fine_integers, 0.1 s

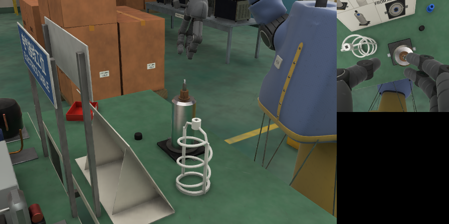R 548 40 420, 20 8 -98, 5 -100 -7, 44, tips 0 -34 177, 15 33 178, -15 32 178. Camera 807 1102 720, -16 -88 -44, -98 17 1
54774,3959,41987,-30532,-727,-3180,4417,0,-3397,17683,1517,3310,17768,-1517,3231,17766

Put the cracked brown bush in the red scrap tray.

54285,1011,38212,-30358,-3636,-4006,4436,0,-3393,17690,1517,3321,17761,-1517,3289,17759
